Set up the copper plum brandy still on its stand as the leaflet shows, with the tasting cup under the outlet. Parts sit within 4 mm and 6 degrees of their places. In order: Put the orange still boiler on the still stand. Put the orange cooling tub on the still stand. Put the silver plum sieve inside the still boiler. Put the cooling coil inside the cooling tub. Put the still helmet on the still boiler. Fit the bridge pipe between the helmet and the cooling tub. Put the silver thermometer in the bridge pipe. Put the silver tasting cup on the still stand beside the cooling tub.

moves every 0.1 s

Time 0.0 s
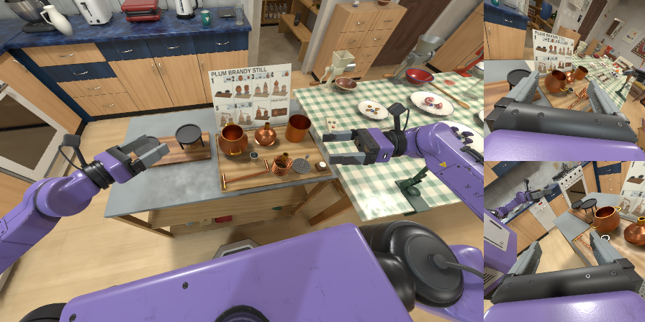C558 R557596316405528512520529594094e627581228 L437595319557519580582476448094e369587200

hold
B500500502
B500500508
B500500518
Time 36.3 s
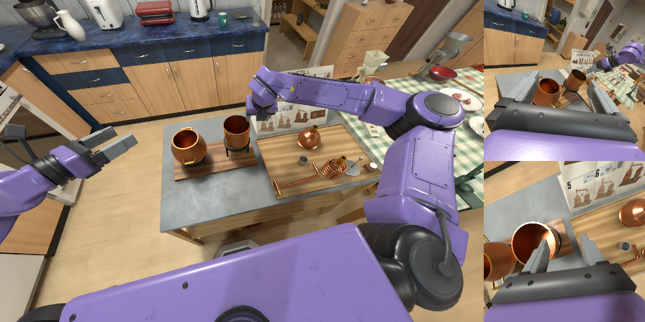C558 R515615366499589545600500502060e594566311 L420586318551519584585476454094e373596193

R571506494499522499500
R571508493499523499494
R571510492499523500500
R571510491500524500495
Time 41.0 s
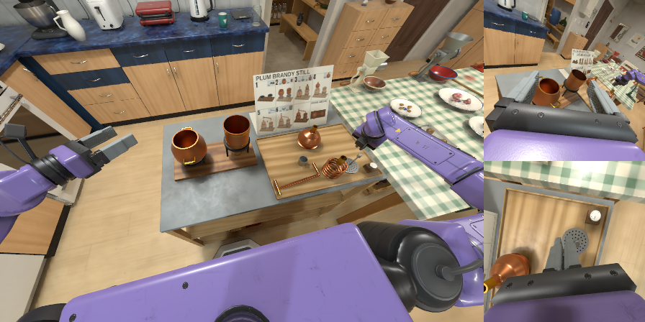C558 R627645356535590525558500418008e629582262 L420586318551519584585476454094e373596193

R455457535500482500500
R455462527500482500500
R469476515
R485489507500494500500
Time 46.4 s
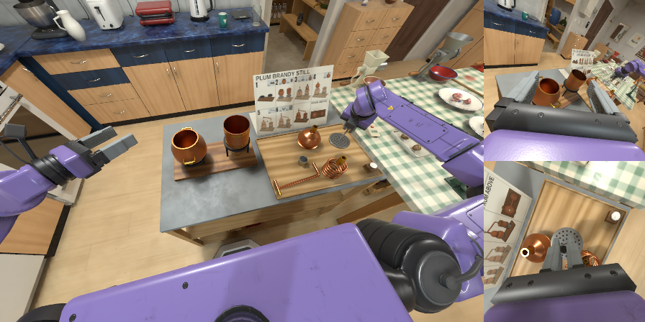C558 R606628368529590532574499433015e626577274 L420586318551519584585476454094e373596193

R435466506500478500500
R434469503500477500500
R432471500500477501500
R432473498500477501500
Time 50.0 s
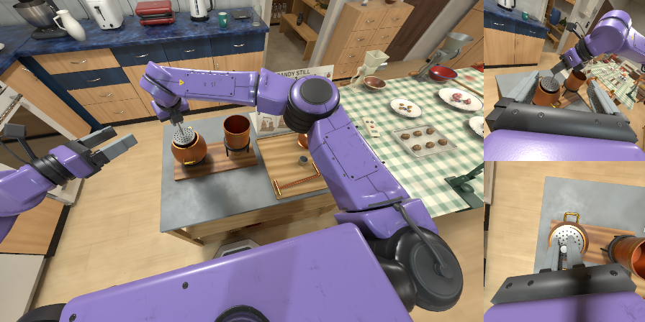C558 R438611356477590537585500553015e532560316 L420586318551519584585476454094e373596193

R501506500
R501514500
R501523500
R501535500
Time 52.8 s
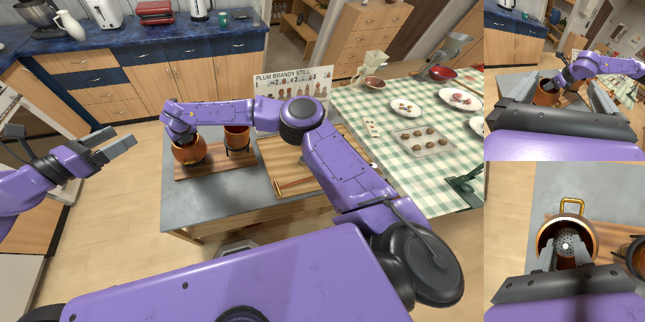C558 R439634356477590536585500553034e532572317 L420586318551519584585476454094e373596193

R524469490
R539476485500501500500
R553481481
R562485480500502500500
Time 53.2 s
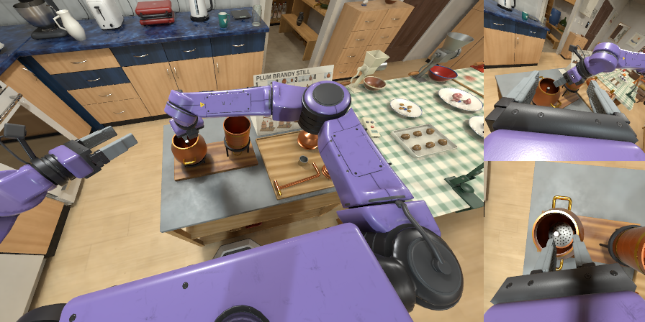C558 R449624352477590537585500553034e545564320 L420586318551519584585476454094e373596193

R566487481499503500500e566490502
R567489484499503499500
R568491487499504499500
R569492490499504499500
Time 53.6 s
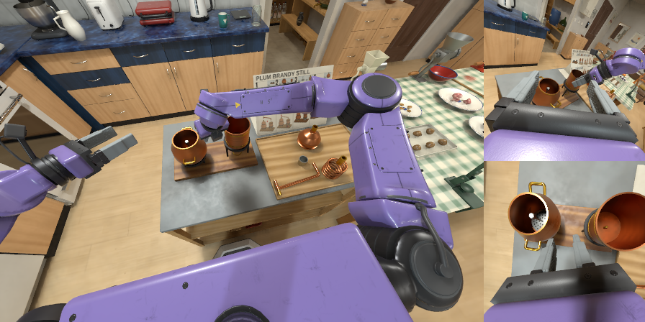C558 R471620347478590537586500550034e567561320 L420586318551519584585476454094e373596193

R570494492499505499503
R571494495498506499500
R571495497498507499500
R570495500498507499500
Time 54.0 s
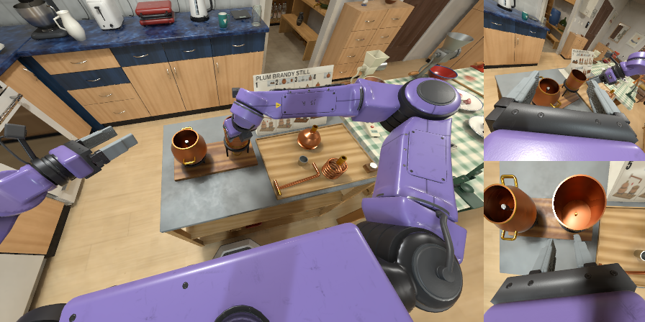C558 R495618345480590538589501545037e588560313 L420586318551519584585476454094e373596193

R570497502499507499503
R571497505499508499500
R571498507499509499500
R571499508498510499500
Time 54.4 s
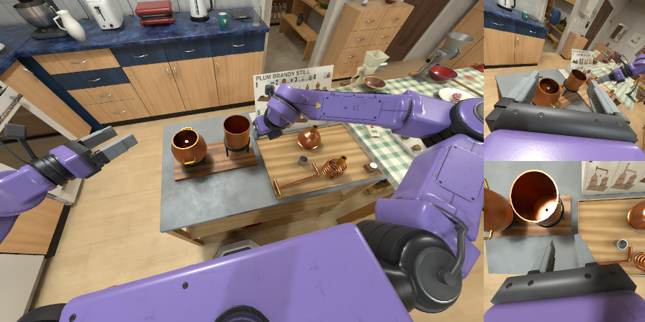C558 R518617347484591539593501537040e607563301 L420586318551519584585476454094e373596193

R570500509498510499504
R571501509498510499500
R571502509499511499500
R571504507499511499500
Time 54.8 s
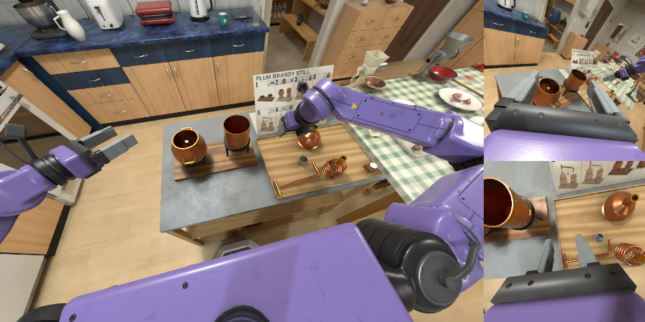C558 R541616350489592539597501526044e620570286 L420586318551519584585476454094e373596193

R571506505499511499500
R571508501499511499500
R571509497499510499503
R570512491498510499500
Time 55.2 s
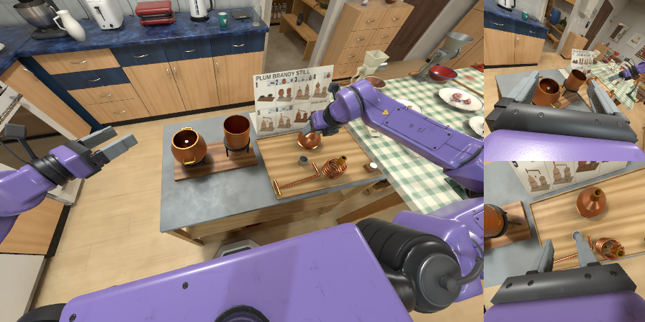C558 R562618351493592539599501516044e627578270 L420586318551519584585476454094e373596193

R568514485498509499500e509525448
R565517478499508499500e505522444
R562519472499507499500
R557522468499505499500
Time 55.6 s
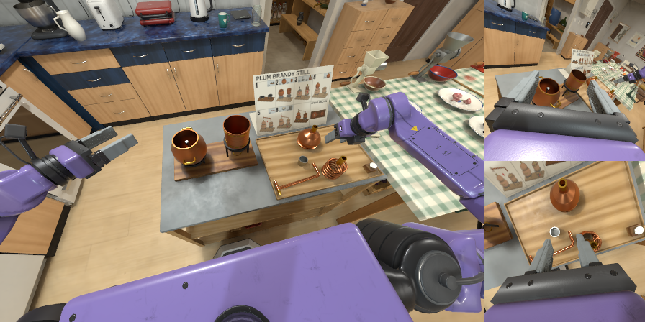C558 R586624345497592538600501505047e629587252 L420586318551519584585476454094e373596193

R551524467499504499500
R540524472
R529524479
R516523490
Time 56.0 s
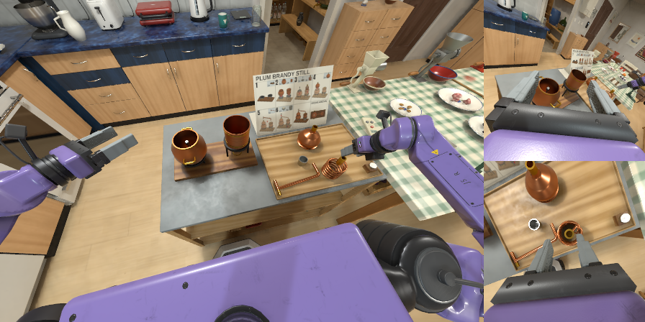C558 R600630336499592538600501502047e627592236 L420586318551519584585476454094e373596193

R508521499
R503515502
R501508502
hold
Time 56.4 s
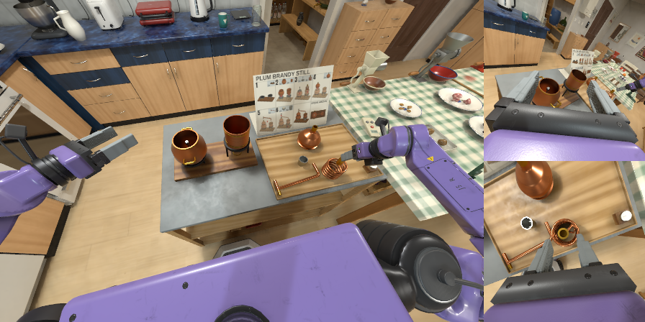C558 R603637335499593538600500502047e627593234 L420586318551519584585476454094e373596193

hold
hold
hold
R500509504
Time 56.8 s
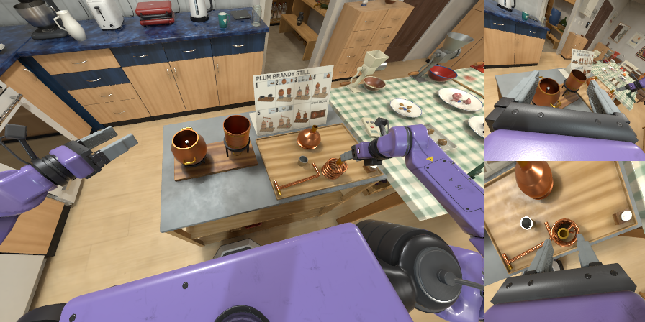C558 R603637335499593538600500502047e627593234 L420586318551519584585476454094e373596193

R499518508
R499527512
R500530513
R500530512
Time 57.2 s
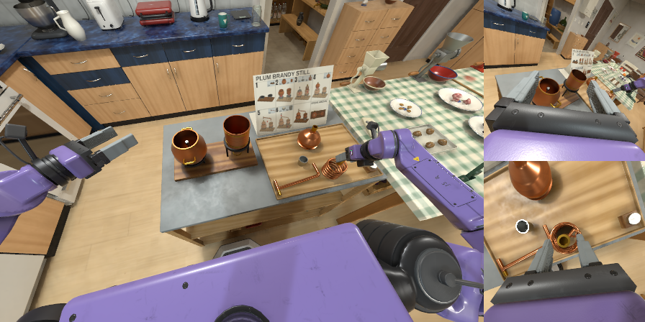C558 R603646339499593537600500502047e627593238 L420586318551519584585476454094e373596193

R500526510
R500517506
hold
hold
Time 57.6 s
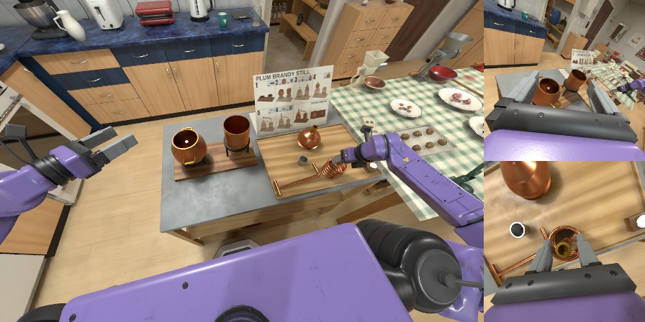C558 R603651341499593537600500502047e628594240 L420586318551519584585476454094e373596193

hold
R500500500500500500460
R500500500500500500460
R500500500500500500471
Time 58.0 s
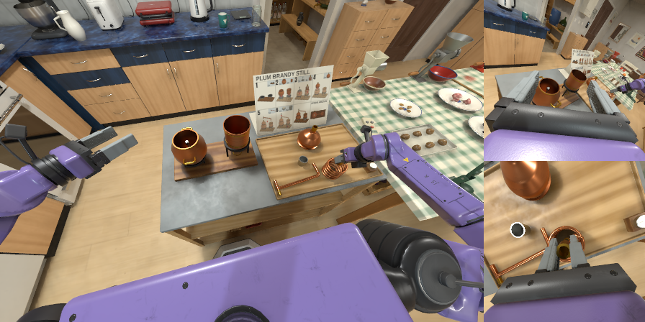C558 R603651341499593538600500502024e628594241 L420586318551519584585476454094e373596193

hold
R500499500
R499491502
R497480505
R489469514
R478463522
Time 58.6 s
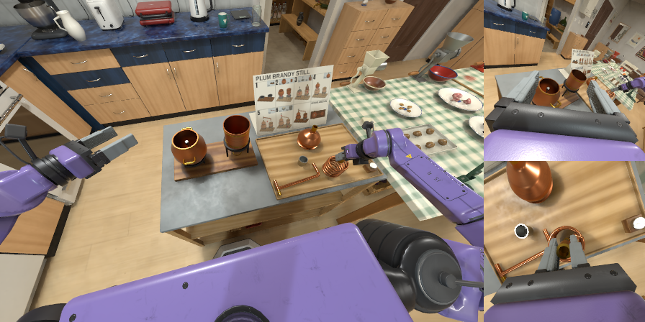C558 R602646343499593537600500502024e628593242 L420586318551519584585476454094e373596193

R466460528
R456460528
R449459525
R446460520
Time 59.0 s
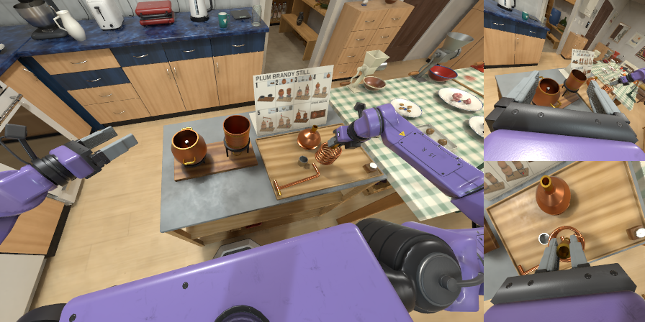C558 R588633352499593537600500502024e629586257 L420586318551519584585476454094e373596193

R444459516
R443460514
R442461512
R441461510
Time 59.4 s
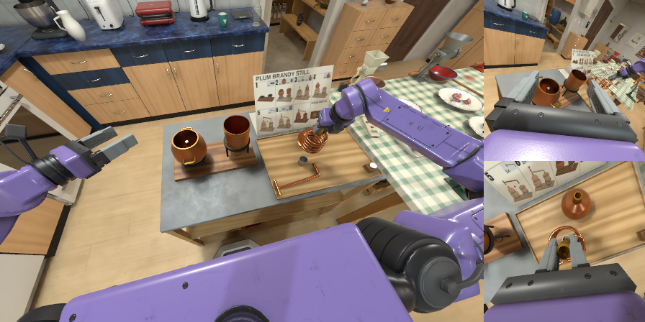C558 R569620357499593537600500502024e626576274 L420586318551519584585476454094e373596193

R441462508
R440462508
R440464507e467467543
R439465507
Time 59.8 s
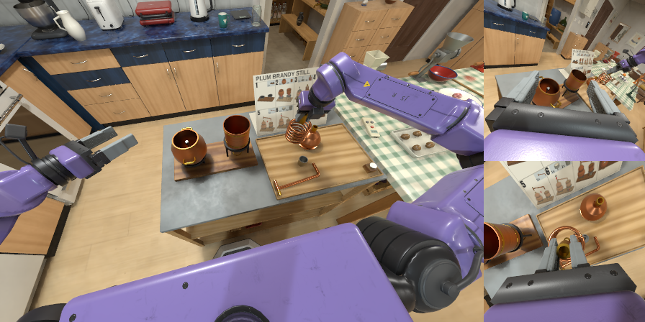C558 R550607360500593537600500501024e617564289 L420586318551519584585476454094e373596193

R438466507
R437467507
R436469507
R435471507
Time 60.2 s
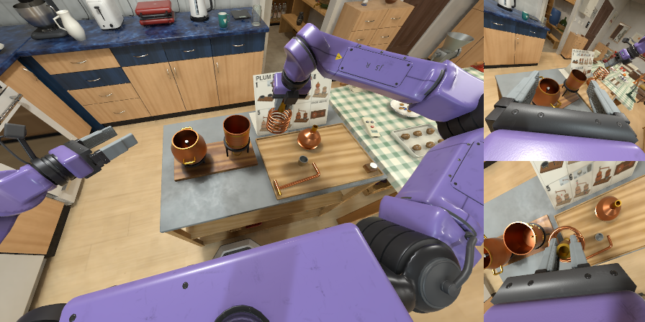C558 R529596362500593537600500502024e602553301 L420586318551519584585476454094e373595193

R435475508
R434478510
R436485511
R440492512
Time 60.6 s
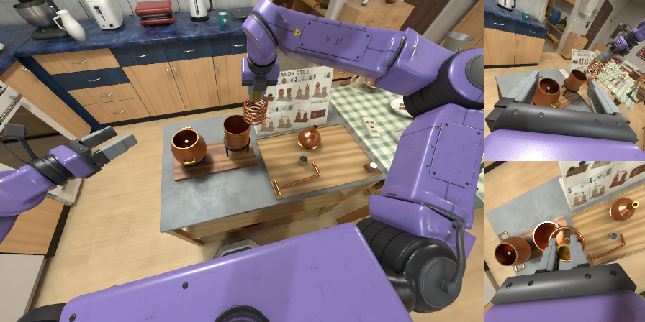C558 R509589364500593537600500501024e583546310 L420586318551519584585476454094e373595193

R451503511
R464511509
R480518506
R492520504
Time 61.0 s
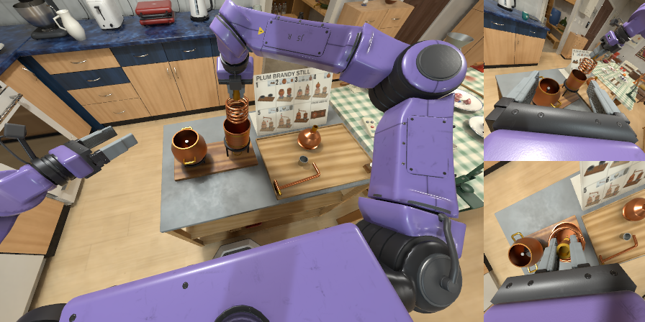C558 R493590367500593537600500502024e570546314 L420586318551519584585476454094e373595193

R499515502
hold
hold
hold
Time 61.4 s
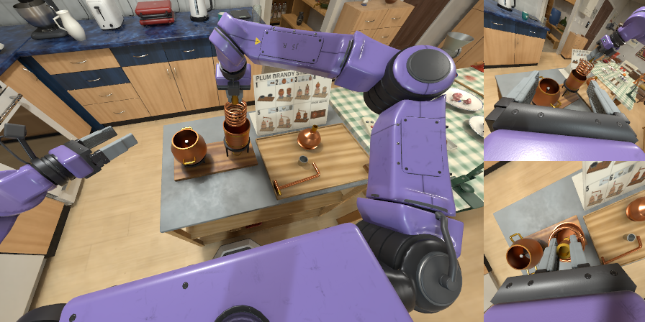C558 R492595368499593538600500502024e569548315 L420586318551519584585476454094e373596193

hold
hold
R501502502499500500500
R502506503
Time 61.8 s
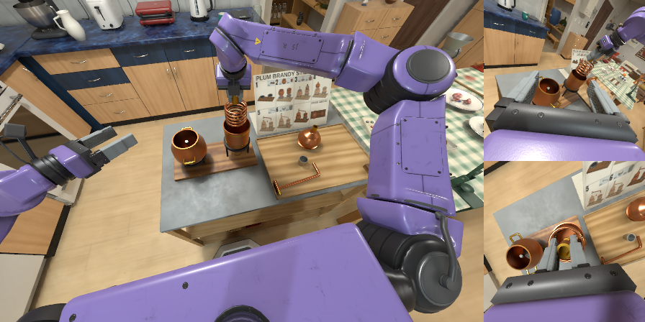C558 R492595368499593537600500502024e570548315 L420586318551519584585476454094e373596193

R501516503
R501526501
R501538500
R501546500
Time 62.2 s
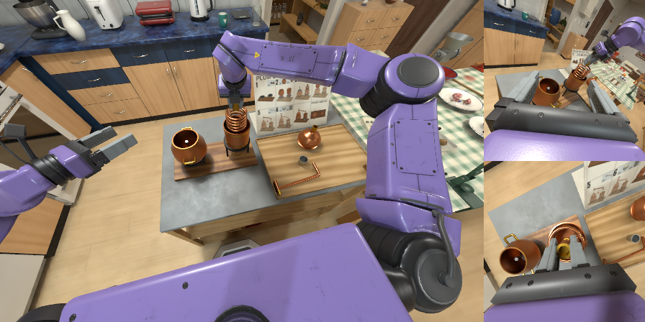C558 R492605369499593537600500502024e570551316 L420586318551519584585476454094e373596193

R501548500
R500544499
R500534499
R500524499
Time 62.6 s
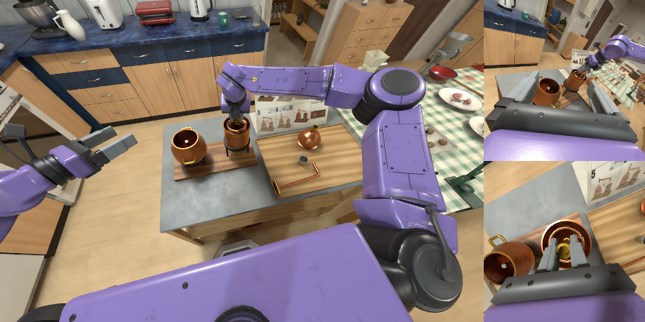C558 R492619369499593537600500502024e570558318 L420586318551519584585476454094e373596193

R500513499
R500506499
hold
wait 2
R500502500
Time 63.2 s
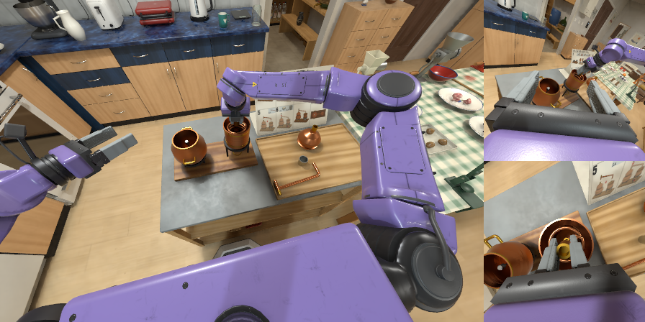C558 R492621369499593537600500502024e570559319 L420586318551519584585476454094e373596193

R500505500
R500508500
R500508500
R500506500
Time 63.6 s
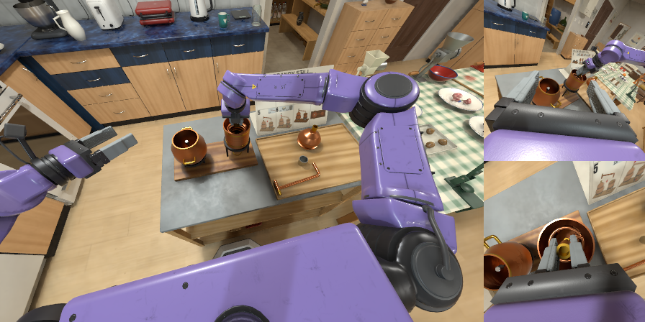C558 R492623369499593537600500502024e570560319 L420586318551519584585476454094e373596193

R500503500499500500522
hold
R500501500
hold
